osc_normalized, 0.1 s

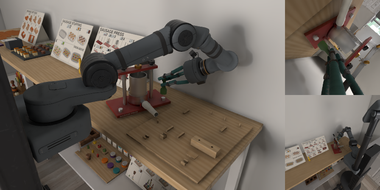R 577 -18 120, -21 85 -49, -98 -22 3, 21. Base. Camera -152 -612 546, 62 62 -47, 71 -71 0

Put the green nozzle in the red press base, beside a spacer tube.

[0.002, 0.002, -0.010, 0.000, 0.000, 0.000, 1.00, 0.000, 0.000, 0.000]
